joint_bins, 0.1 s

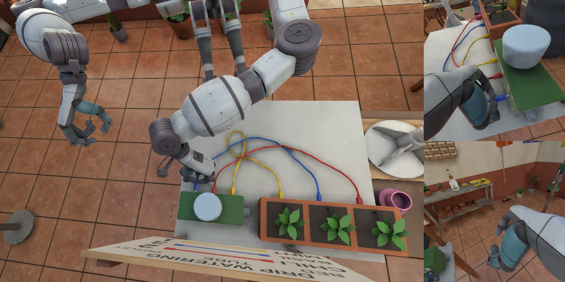R joints 154 87 -100 126 -117 80 -68, 682 -458 244, 47 33 -82, 49 -87 -7, 13, tips 24 35 133, 26 82 135, 9 54 93. L joints 129 -2 -96 72 -108 97 -18, 835 -217 40, 26 -33 -91, -16 -94 30, 0, tips 23 -43 134, 28 -67 136, 9 -56 79. Torso joints 279. Base. Camera 986 -83 792, -36 -7 -93, 17 98 -14

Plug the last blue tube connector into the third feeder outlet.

128 128 128 128 128 128 128 28 128 128 128 128 128 128 128 128 128 128 127 128 126 128 127 127 0 129 123 125 129 133 125 128 129 129 128 128 128 128
